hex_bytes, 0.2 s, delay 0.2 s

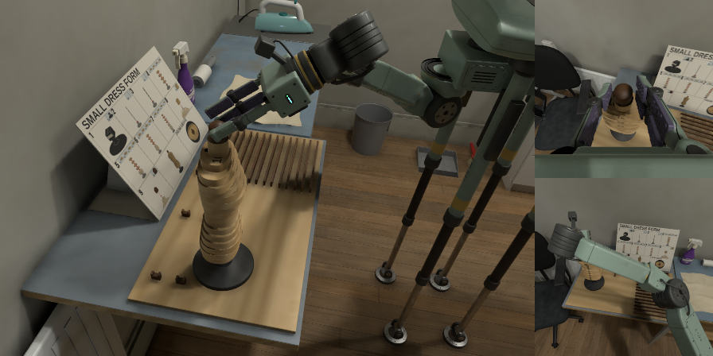R -59 369 562, -83 55 -9, -11 0 99, 39. Base. Camera 756, 3 65 76, 100 -4 0

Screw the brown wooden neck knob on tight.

8068217FBB2A80C5E4AD5800800800
